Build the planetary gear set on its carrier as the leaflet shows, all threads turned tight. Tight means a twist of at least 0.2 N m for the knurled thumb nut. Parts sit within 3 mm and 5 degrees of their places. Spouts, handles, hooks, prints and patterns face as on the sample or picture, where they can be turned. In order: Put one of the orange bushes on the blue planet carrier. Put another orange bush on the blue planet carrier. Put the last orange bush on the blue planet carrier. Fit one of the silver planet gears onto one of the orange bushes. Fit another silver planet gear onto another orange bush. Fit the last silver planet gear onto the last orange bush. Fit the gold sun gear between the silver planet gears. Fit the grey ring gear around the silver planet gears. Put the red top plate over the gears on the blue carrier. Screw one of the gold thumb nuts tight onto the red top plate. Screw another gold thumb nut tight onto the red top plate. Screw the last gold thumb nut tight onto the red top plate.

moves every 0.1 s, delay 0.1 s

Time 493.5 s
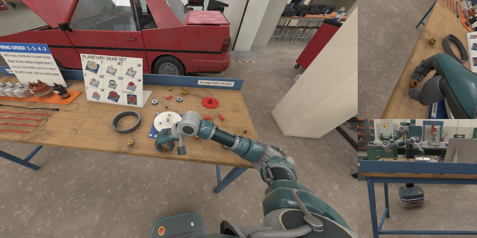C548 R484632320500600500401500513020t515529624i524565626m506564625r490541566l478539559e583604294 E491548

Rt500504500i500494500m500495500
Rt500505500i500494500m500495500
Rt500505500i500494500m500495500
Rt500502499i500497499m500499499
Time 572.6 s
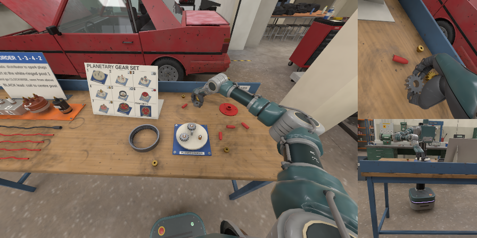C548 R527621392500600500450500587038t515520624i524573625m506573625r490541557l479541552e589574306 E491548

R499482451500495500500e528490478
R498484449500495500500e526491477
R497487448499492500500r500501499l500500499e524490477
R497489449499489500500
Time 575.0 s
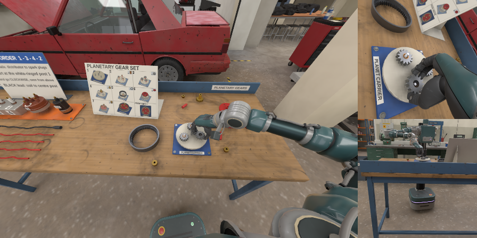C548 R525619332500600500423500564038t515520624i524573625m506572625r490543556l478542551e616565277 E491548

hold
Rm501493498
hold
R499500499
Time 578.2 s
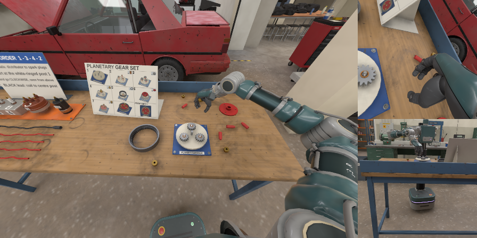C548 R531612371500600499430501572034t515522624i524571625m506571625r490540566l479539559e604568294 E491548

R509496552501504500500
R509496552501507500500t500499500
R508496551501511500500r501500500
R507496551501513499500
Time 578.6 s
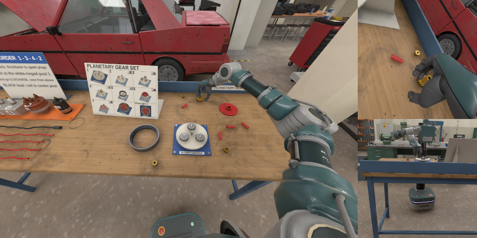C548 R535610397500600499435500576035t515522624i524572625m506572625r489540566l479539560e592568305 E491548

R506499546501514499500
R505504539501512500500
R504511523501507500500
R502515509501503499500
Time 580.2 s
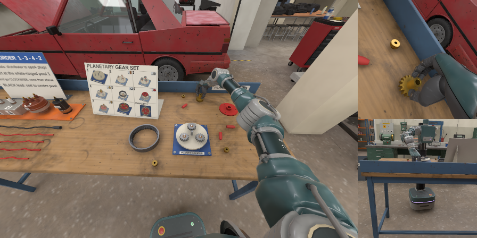C548 R536628419500600500451500587025t515527624i524567625m506567625r490540566l479539560e565572318 E491548

Rt500504500i500495500m500495500
Rt500504500i500495500m500495500
Rt500501500i500495500m500495500
Rt500499500i499500500m500495500
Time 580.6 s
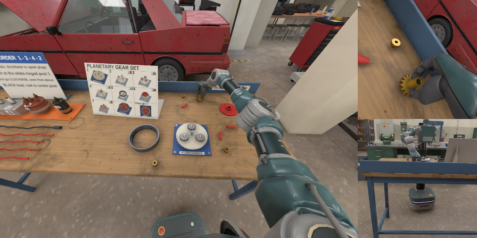C548 R537628419500600500451500587017t515530625i524562626m506562625r490540566l479539560e565573318 E491548

Rt500502500i499498500m500499500
Rt501511497i499495498m500498498r500500499l500500499
Rt502517495i499491497m500495497r500500497l501500497
Rt501517495m499494497
Ri499491497m499494497r500500497l501500497
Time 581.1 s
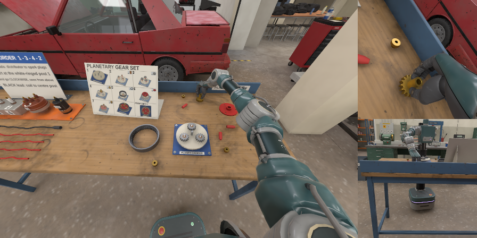C548 R537628419500600500451500587013t515532624i524561625m507559625r490540564l479539558e565573318 E491548

Rr500500497
R499498497t502516495m500494498l500500498
Rr499500497l500500498
R499498497t502517495i498490497l500500498
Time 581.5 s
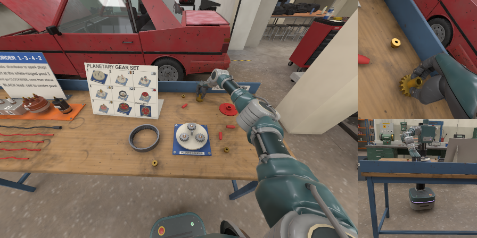C548 R537628419500600500451500587012t514532624i525561625m506558625r491540561l479539555e565573318 E491548

Rm500494497r500501497l500501498
Rl500501498
hold
R499493498t503517494r500501498l500501499
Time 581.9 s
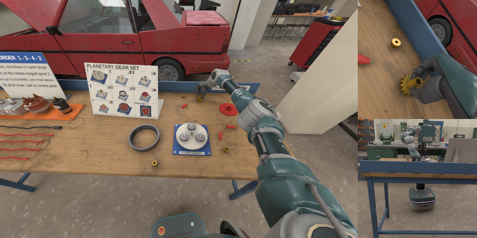C548 R537628419500600500451500587012t514532624i525561626m506558625r490541558l479540553e565573318 E491548

R499483498e501490502
R497472493500499500500t503518494i497489496m500493497r499501499l500501499
R494465484500497500500i497488496r499501499
R491468471500493500500t503520492i497487495m500492496r499502499
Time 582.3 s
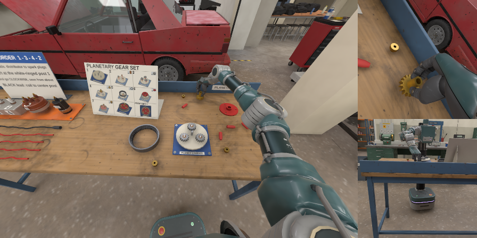C548 R536622418500600500450500587012t515533624i525561626m506558625r490542556l478541551e568570318 E491548

R487476457501490500500
R485484448500489500500t502520493
R484487445499490500500m499492497e535498478
R484488446499493501500e531496479
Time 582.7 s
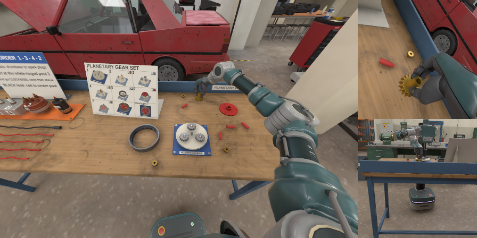C548 R531612400501600501439500579012t515533624i524561626m506558625r489543556l478542551e584569310 E491548

R484490446500496501500e529496478
R485492446500498500500
R486491445499499500500
R486491445499497500500
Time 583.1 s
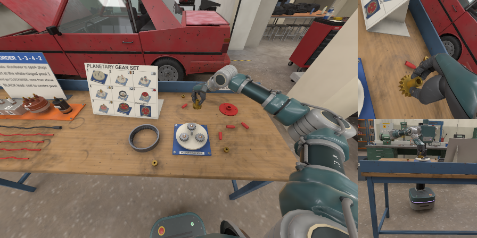C548 R526609380500600501434499576012t515533624i524561626m506558625r489543556l478542551e597567301 E491548

R486491446499493500500
R486490446499489500500
R486490446499486500500
R487492450500484500500
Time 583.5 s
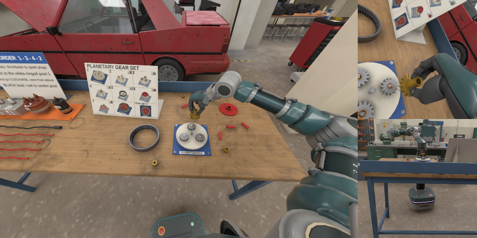C548 R520605357500600501428500569012t515533624i524561626m506558625r489543556l478542551e605565293 E491548

R488496456500484500500
R491503468499488500500e506497492
R495512483
R497513494
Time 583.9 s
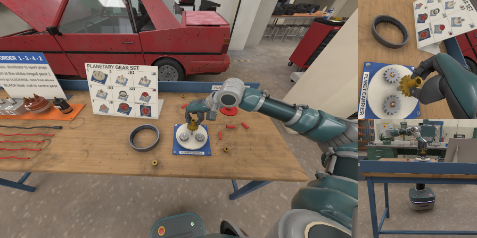C548 R516605339501600500415500552012t515533624i524561626m506558625r489543556l478542551e609564288 E491548

R498507498
hold
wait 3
R499499500
hold
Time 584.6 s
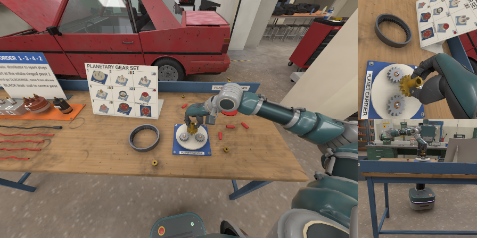C548 R516608338500600500415500552012t515533624i524561626m506558625r489543556l478542551e609565288 E491548

R499499500
hold
hold
hold
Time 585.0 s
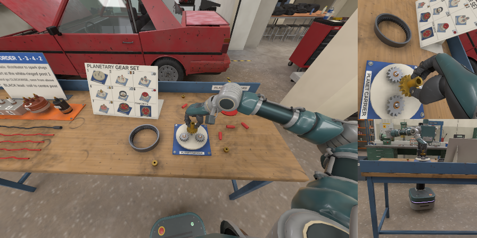C548 R516608338500600500415500552012t515533624i524561626m506558625r489543556l478542551e609565288 E491548

R501504499501500502500
R502510499501501503500
R502513499501501503500
R500513499
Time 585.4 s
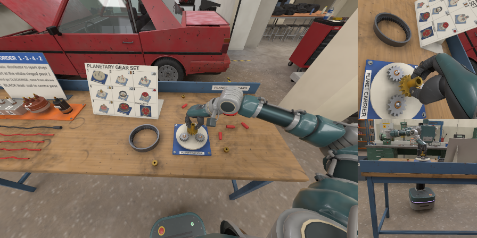C548 R516611338497600501415498553012t515533624i524561626m506558625r489543556l478542551e610566286 E491548

R499511499
R499508499
hold
hold
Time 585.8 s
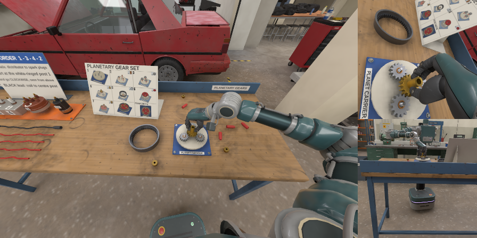C548 R516616338496600501415497553012t515533624i524561626m506558625r489543556l478542551e611567285 E491548

R499499499
hold
R499500499
R499504499
R499509498t502515495i498489496m500495498
R499507499t500505499i499496499m500498499
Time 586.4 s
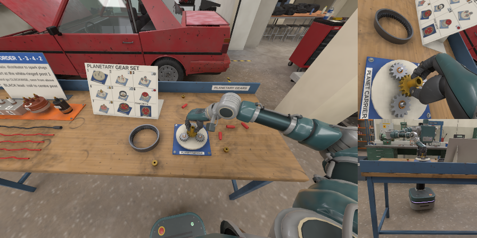C548 R516617339496600501415496553012t515533624i524561626m506558625r489543556l478542551e610568285 E491548

Rt500499500i500501500m500501500
Rt500499500
Rt500499500i500502500m500502500
Rt500498500i500502500m500502500
Rt500495500i500505500m500507500r500499501l500499501
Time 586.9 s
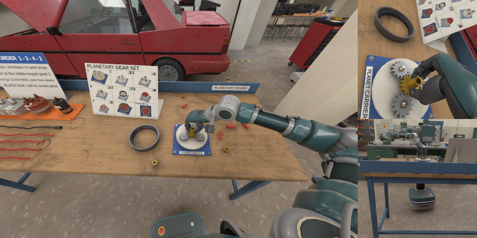C548 R516618339496600501415496553016t515530624i524563626m506560625r489543556l478542551e610569285 E491548

Rt500494500i500506500m500508500l500500503
Rt500496500i500504500r500498506l500499503
Rr500499504l501498506
R499498498m501502500r500498506l501499503
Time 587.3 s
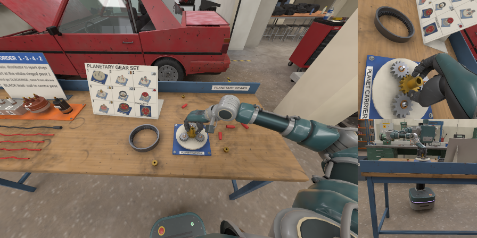C548 R516619339496600501415497553029t514525624i524569626m506567625r490542558l478541553e610569285 E491548

R499491498t501498500i499502499m501503500r500499505l500500503
R498483499t501503500i499497499m500498500r500499504l501499503
R491476498500498499500t501506499i499495499r500500502l501499502
R480475496500495499500t500502500i500499500m500499500
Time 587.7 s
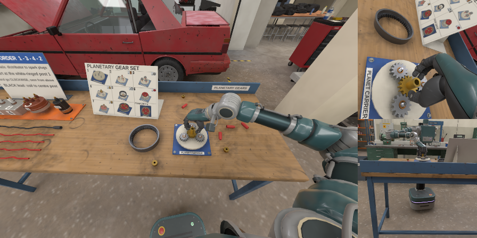C548 R516616338496600501415496553031t515524624i524570625m506570625r490540564l478540558e610568285 E491548

R466483494500492499500t500503499i501500500m500499499
R455494492500491499500t500510498i500497500m500495499r500501498l500501499e473505532
R450501492500491499500t500501500i500500501m500499500r500501500l500500501e468506534
R450503493500492499500t500507498i499497499m500497499r500500499l500500499
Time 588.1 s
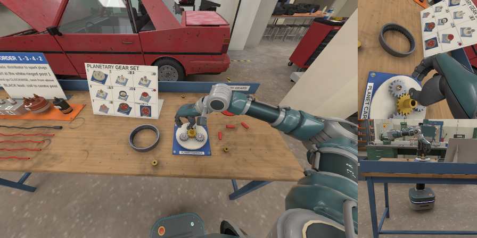C548 R504608336498600500410498544020t515531623i524566625m506566624r490540565l479539559e602568296 E491548

R451505492500493499500t500494501i500501500m500502501r500500501l501500501
R452507492500492499500
R457511493500491499500r500500501
R465515495500492500500
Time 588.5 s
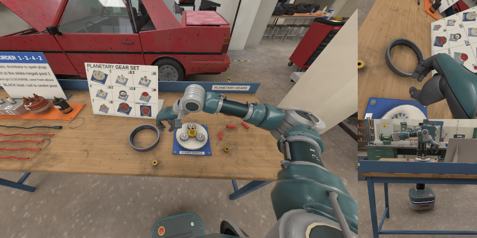C548 R483610333500600500406500533021t515530624i523566625m506566625r490540565l479539559e586572309 E491548

R479518496
R492516498501499500500
R499509498
hold
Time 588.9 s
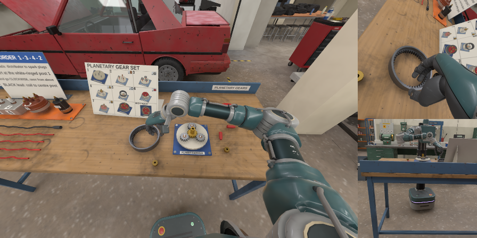C548 R474617332500600500403500526024t515527624i523566625m506566625r490540566l479539560e578576312 E491548

R499500499
hold
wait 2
R500502499501500504500
R501504499502500508500
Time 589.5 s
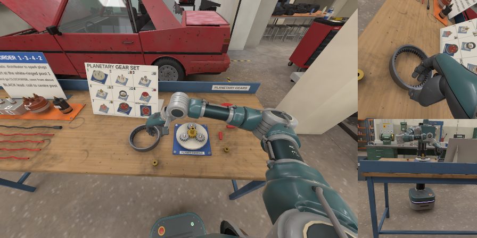C548 R474618332500600500403500526024t515527624i523566625m506566625r490540566l479539560e578577312 E491548

R503508498503500512500
R504510498504500515500
R504511498505500517500
R503511499505500516500e521511479
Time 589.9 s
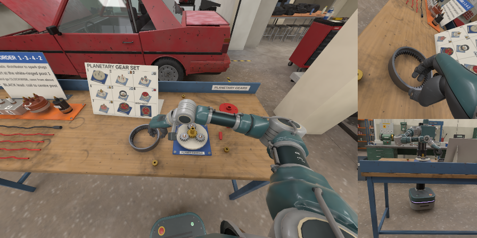C548 R474621332484599504405483526024t515527624i523566625m506566625r490540566l479539560e585582306 E491548

R500513499503500511500
R498514499502500505500
R497516499501500502500
R497515500
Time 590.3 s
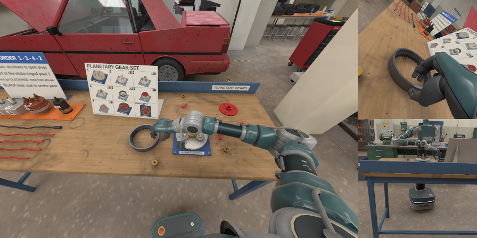C548 R474626332467594509409466524024t515527624i523566625m506566625r490540566l479539560e591586300 E491548

R498510500
hold
R499500498
Rt500502500i500498500m500497500
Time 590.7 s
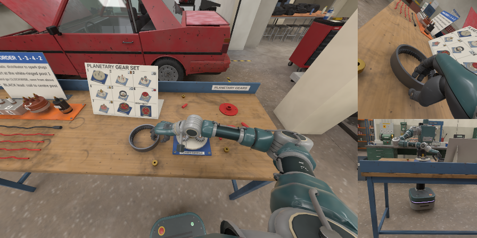C548 R473630332467594509409465524024t515527624i523566625m506566625r490540566l479539560e590588299 E491548

Rt500504500i500496500m500495500
R499500499i500496500m500495500
Rt500503500i500496500m500495500
Rt500503500i500496500m500495500
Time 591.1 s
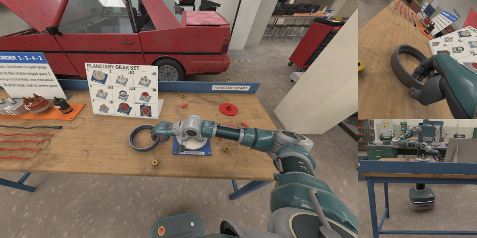C548 R473630332467594509409465524018t515530624i523563625m506563625r490540566l479539560e590589299 E491548

Ri500496500m500495500
Rt499503500i500495500m500495500
Rt499503500i500495500m500499499
Rt500503500i500497500
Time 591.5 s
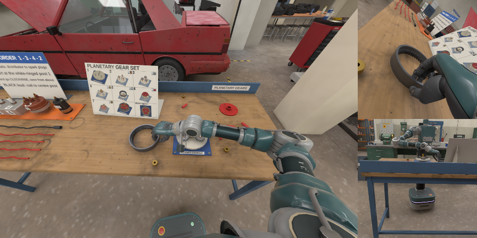C548 R473630332467594509409465524010t516533624i523558625m506558626r490540566l479539560e590589299 E491548

Rt500504500i500500499m500500499
Ri500501499
Rt500504500
Rt501505498i499495499m500496498
